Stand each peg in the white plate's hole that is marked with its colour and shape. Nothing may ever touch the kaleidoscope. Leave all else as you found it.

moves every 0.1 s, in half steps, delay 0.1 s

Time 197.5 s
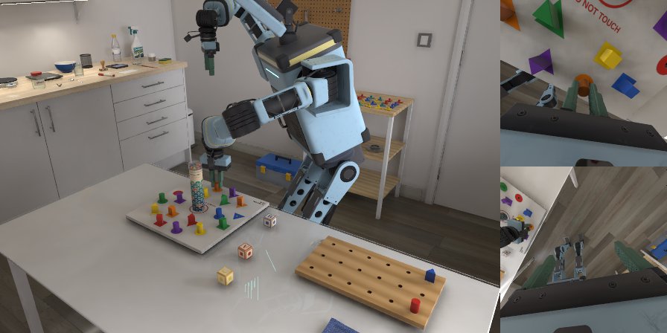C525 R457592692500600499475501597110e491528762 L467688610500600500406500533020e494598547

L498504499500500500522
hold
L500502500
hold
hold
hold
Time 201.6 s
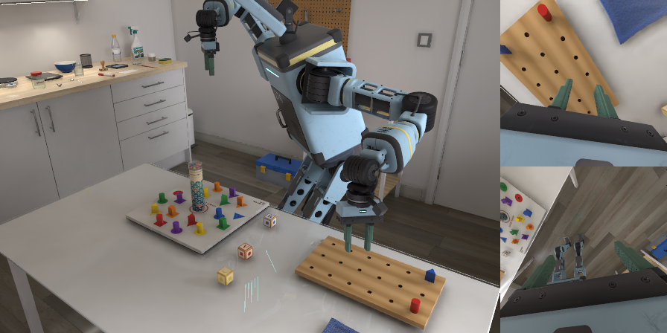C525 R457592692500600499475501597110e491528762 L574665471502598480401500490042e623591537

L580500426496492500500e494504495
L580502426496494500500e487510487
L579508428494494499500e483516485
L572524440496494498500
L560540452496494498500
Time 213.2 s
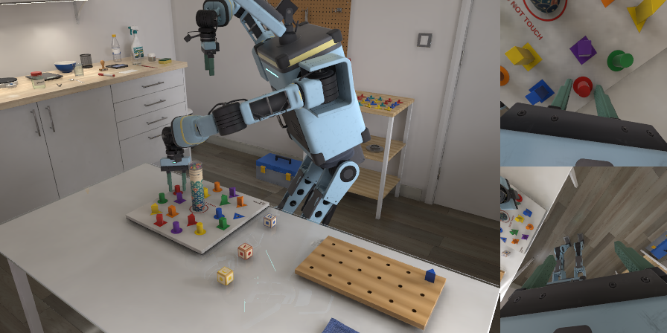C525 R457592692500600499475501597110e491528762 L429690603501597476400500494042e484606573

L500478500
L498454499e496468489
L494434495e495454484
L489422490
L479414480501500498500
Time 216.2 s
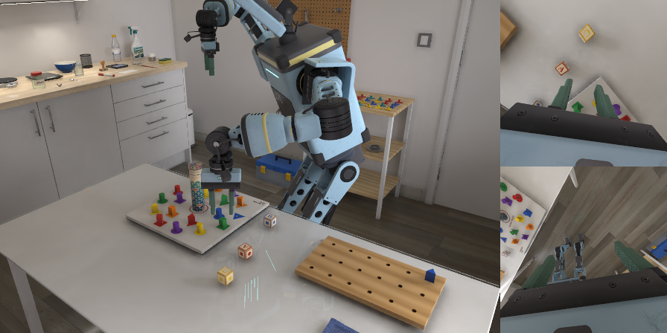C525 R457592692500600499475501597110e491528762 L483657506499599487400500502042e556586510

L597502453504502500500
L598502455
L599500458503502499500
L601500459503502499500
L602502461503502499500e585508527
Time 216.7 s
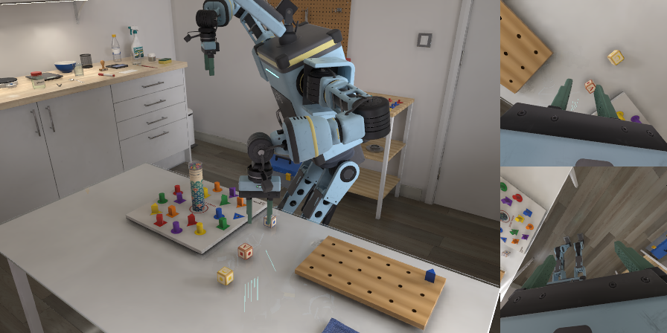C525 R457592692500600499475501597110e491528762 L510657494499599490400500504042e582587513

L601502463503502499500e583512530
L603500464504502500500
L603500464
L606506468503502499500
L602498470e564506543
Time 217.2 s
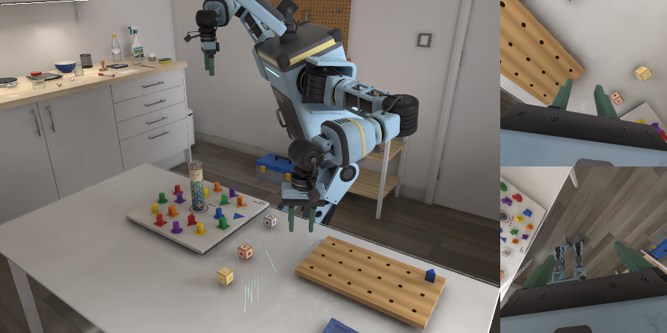C525 R457592692500600499475501597110e490527762 L541658483499600493400500506042e608588524

L605500474503502499500e557506542
L606500475503502499500e553504542
L604500476e546496538
L606504479503502499500e541500538
L607500482e538502539
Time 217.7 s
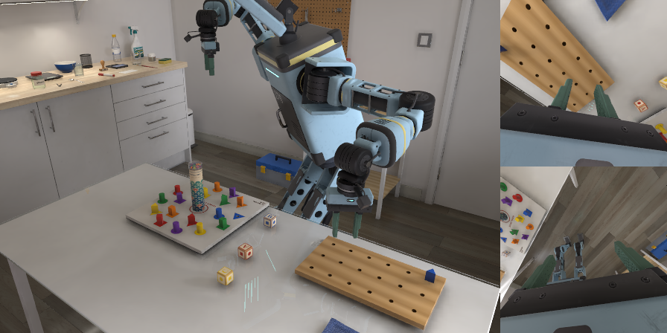C525 R457592692500600499475501597110e491528762 L567658477500600495400500507042e619589533

L608500485503502499500e535500538
L609500487e529500532
L609500487502500501500e528500534
L609502492502500501500e523500530
L607504495503502499500e520502528
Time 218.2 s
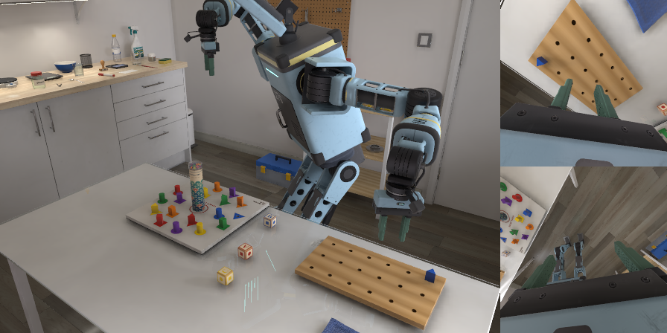C525 R457592692500600499475501597110e490528762 L596657474499600498400499508042e628589543

L604522498
L594540500
L572558503
L550568503
L529566501501502498500
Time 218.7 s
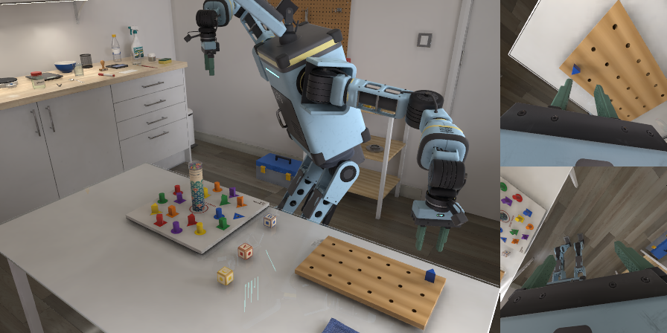C525 R457592692500600499475501597110e491528762 L621667474500600500400500510042e632592548

L513556500
L504540500500500500500
L502526501
L500514500
hold
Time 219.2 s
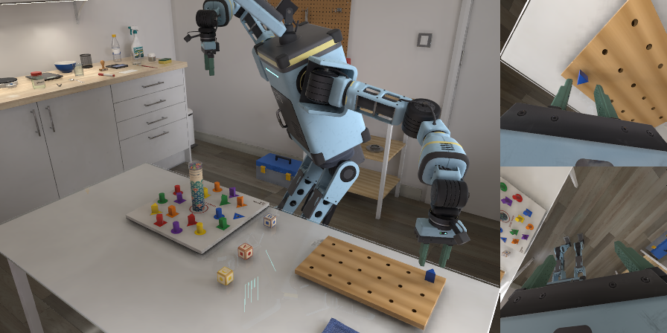C525 R457592692500600499475501597110e491528762 L624679474500600500401500510042e630599547

L500500500
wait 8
L499500497
hold
hold
hold
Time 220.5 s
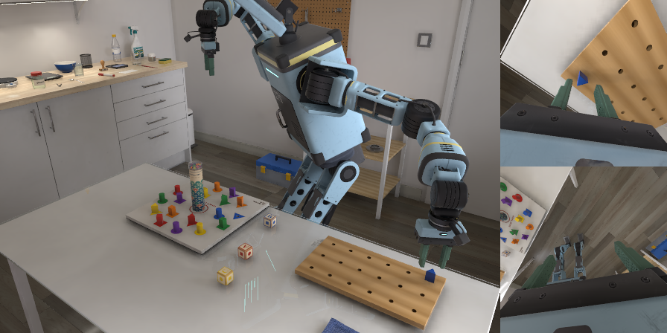C525 R457592692500600499475501597110e491528762 L624679474500600500401500510042e629599547

L501514498500502500500
L502528496500506500500
L500534496
L499530497
L500524500
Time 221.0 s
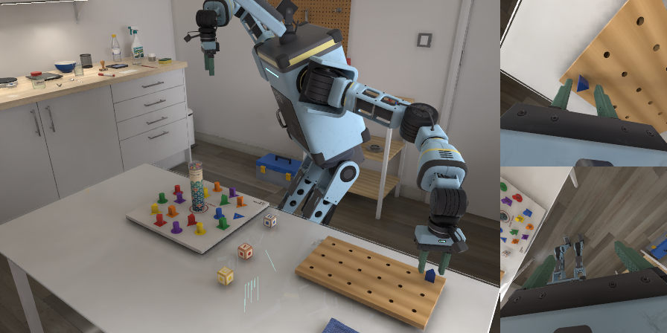C525 R457592692500600499475501597110e491528762 L624685473500600500401500513042e628602545

L499516502
L500508500
hold
hold
L500500500498500499460
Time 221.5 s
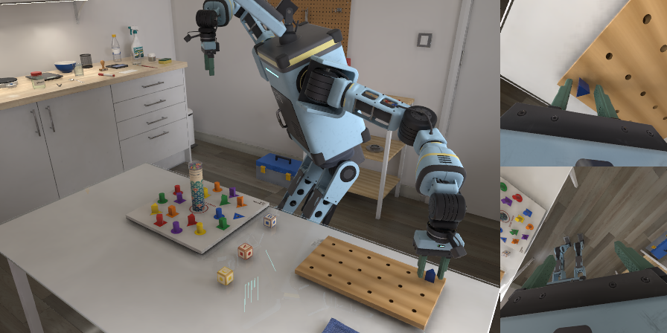C525 R457592692500600499475501597110e491528762 L624688473500600500401500513042e627604545

L500500500498500499460
L500500500500500500462
hold
L500500500
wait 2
L500478500
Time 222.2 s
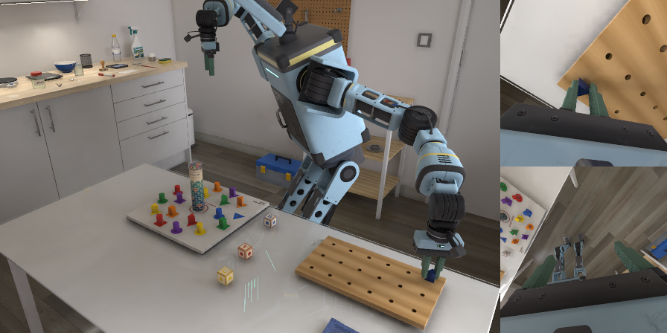C525 R457592692500600499475501597110e491528762 L624688473500600500401500513020e627604545

L498456504
L486438511
L472430520
L447436534e524468528
L427450548502502501500
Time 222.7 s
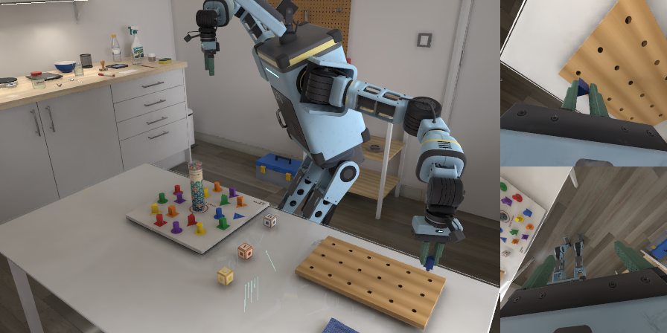C525 R457592692500600499475501597110e491528762 L621675475500600499401500513020e631596548

L414468556
L411484558e509468509
L407494561502502501500e502458496
L407500561e491448482
L404502562
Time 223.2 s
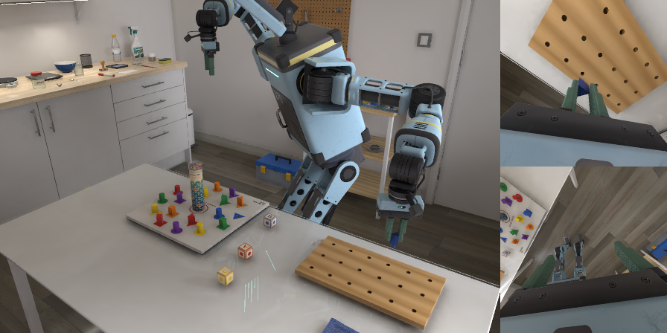C525 R457591692500600499475501597110e491527762 L598667490500600499401500514020e635587553

L406502563502502501500
L407500561
L408500559e479504470
L407500561501502498500e474512462
L407500561e468514457
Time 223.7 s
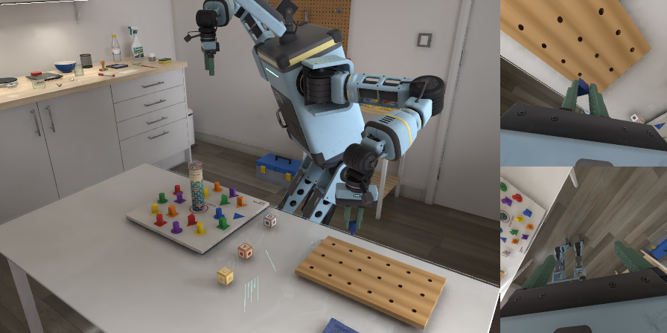C525 R457592692500600499475501597110e491528762 L573668506500600500401500515020e631582547

L408500559e460512451
L408500559502502501500e453512445
L408500559e443512440
L408500559500502500500e428516437
L408500559e418514437
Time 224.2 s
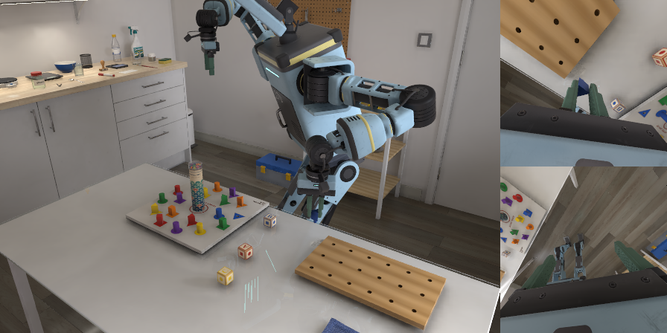C525 R457591692500600499475501597110e491527762 L547668522500600500401500517020e619586532

L408500559500502500500e404512437
L407500561e390506438
L408498559500502500500e382502446
L410500560
L408498559
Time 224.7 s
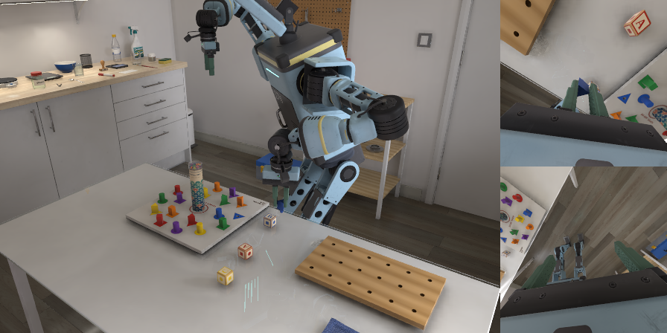C525 R457592692500600499475501597110e490528762 L522668538500600499402500519020e591588516

L408498559500502500500
L408502559e362494489
L415506554e375490500
L426512546e395496508
L444520537
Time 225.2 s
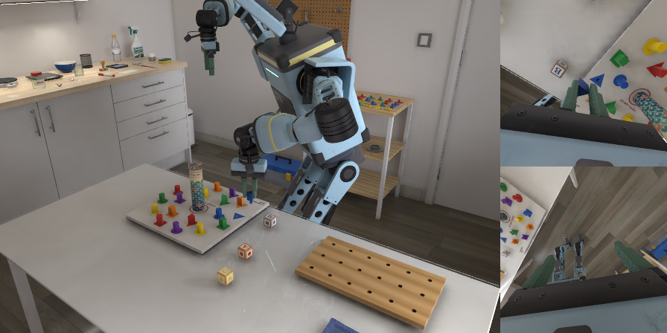C525 R457591692500600499475501597110e491527762 L498669554500600499402501520020e555587510

L460526527
L478526513
L491524504
hold
hold
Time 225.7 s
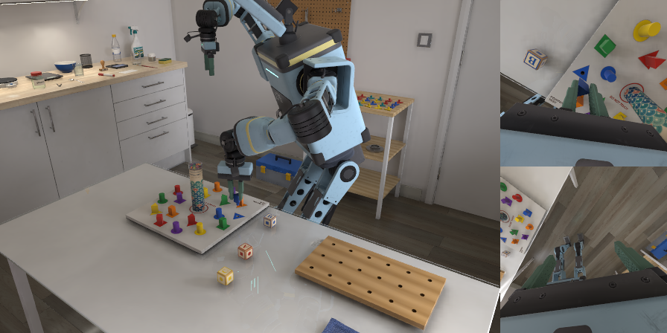C525 R457592692500600499475501597110e491528762 L488675560500600500402500520020e541589513

hold
hold
L500502500
hold
hold
hold
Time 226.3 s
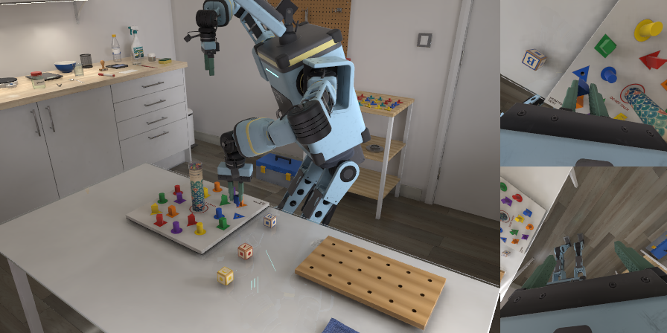C525 R457592692500600499475501597110e491528762 L488676560500600500402500520020e541589513

L499520497
L497542496
L497546496
L498538499
L500528500
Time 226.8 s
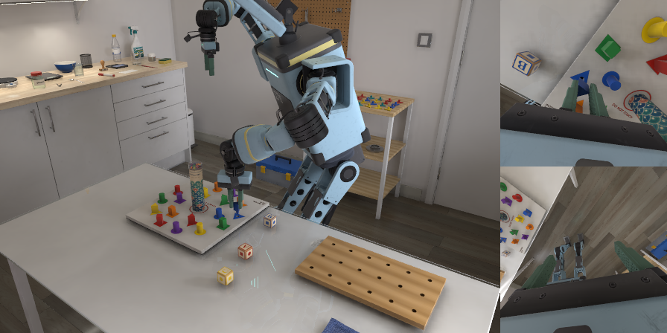C525 R457592692500600499475501597110e491528762 L488684559500600500402500520020e539593514

L500520500
L500518500
L498520499
L498512499e492498503
hold
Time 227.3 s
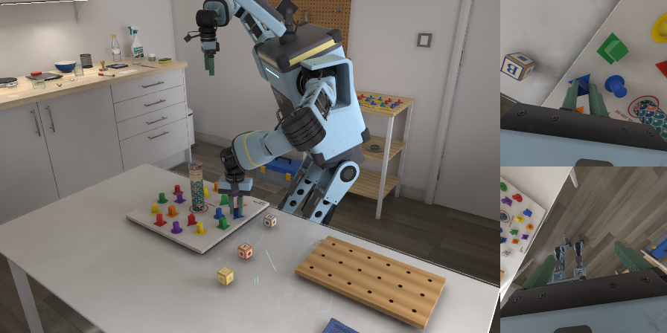C525 R457592692500600499475501597110e491528762 L488688560500600500402500520020e537594514

hold
hold
L499506497500500500522
hold
L500504500
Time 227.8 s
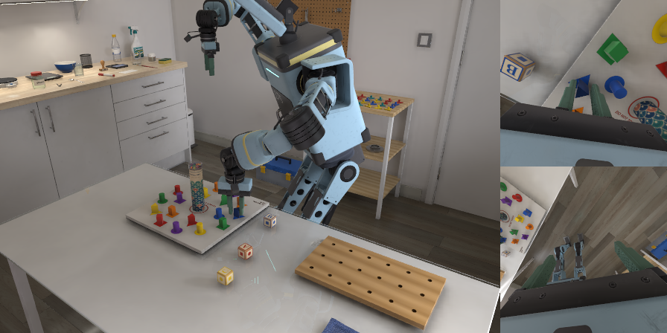C525 R457592692500600499475501597110e490528762 L488689559501600500402501520042e537594515

hold
hold
hold
hold
L500480500
L500458500
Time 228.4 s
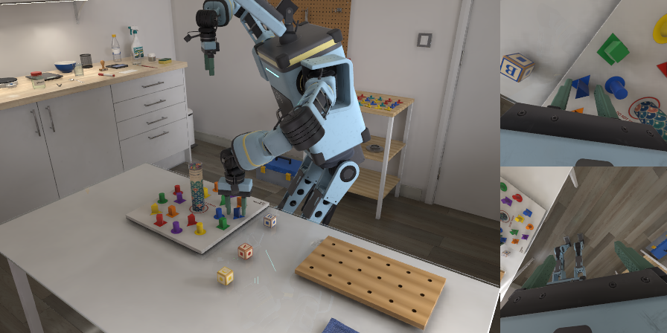C525 R457592692500600499475501597110e491528762 L488689559500600500402500520042e537594514

L503438499
L509426500
L519416494
L531412487
L547416481
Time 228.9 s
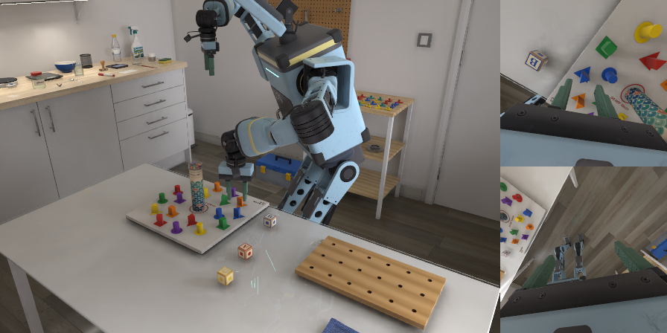C525 R457592692500600499475501597110e491528762 L491670558500600500402500520042e548587511

L558428478
L566448475
L566466475
L559484476
L548494479501502498500
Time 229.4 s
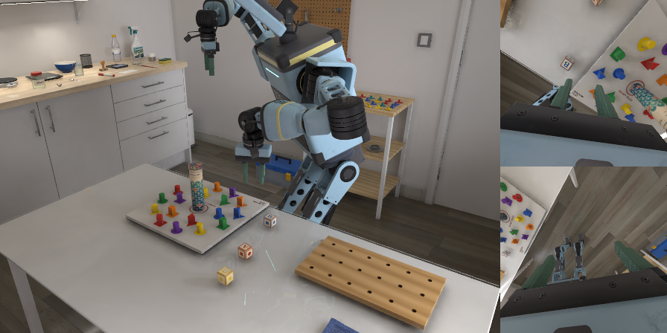C525 R457592692500600499475501597110e490528762 L505655553500600500402500520042e568586510

L534500486
L522502491500500500500
L512502495
hold
hold
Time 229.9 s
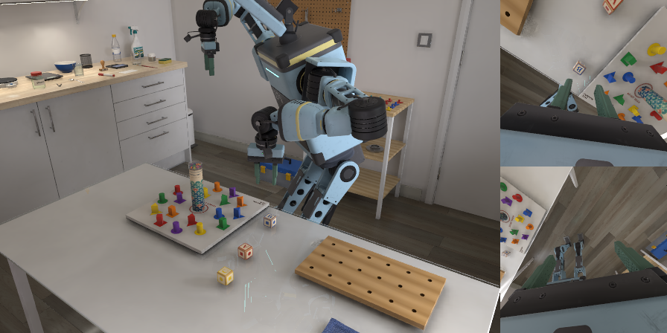C525 R457592692500600499475501597110e490528762 L513654549500600500402500520042e580587512

hold
hold
hold
hold
hold
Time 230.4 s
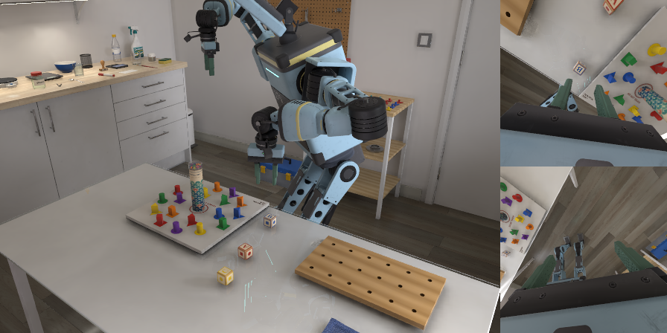C525 R457592692500600499475501597110e491528762 L513654549500600500402500520042e580587512

hold
hold
hold
hold
hold
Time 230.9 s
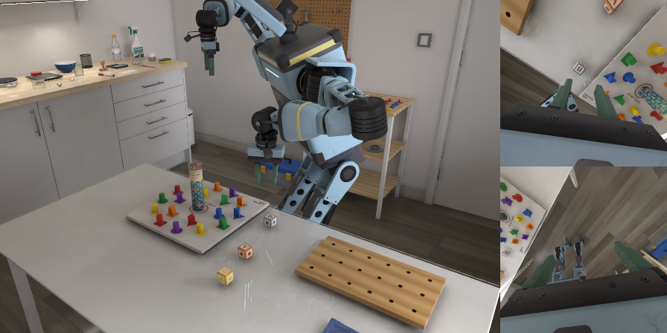C525 R457592692500600499475501597110e491528762 L513654549500600500402500520042e580587512

done
